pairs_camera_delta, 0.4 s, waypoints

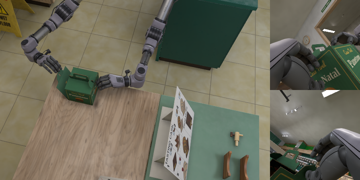R -426 -113 1546, 71 70 1, 29 -28 -92, 29, tips 15 25 124, 22 69 125, 5 69 125, -13 70 122, -33 70 110. L -200 -33 1587, -88 37 28, 42 35 84, 30, tips 15 -24 124, 22 -69 125, 5 -69 125, -13 -69 122, -33 -70 109. Base. Camera 1488, 5 -48 -87

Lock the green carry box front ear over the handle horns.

R: position x=+37 y=+3 z=-12 rotation rx=+0.2 ry=-2.5 rz=-5.4 grip=-1 thumb thumb_x=+0 thumb_y=+1 thumb_z=+0 index index_x=+1 index_y=+0 index_z=+0 ring ring_x=+0 ring_y=+0 ring_z=+0 little little_x=+0 little_y=+0 little_z=+0 | L: position x=-1 y=+0 z=+0 grip=+1 thumb thumb_x=+0 thumb_y=+1 thumb_z=+0 index index_x=+0 index_y=-1 index_z=+0 middle middle_x=+0 middle_y=+0 middle_z=+0 ring ring_x=+0 ring_y=+0 ring_z=+0 little little_x=+0 little_y=+0 little_z=+0 | base forward=+0 left=+0 turn_left=+0.0
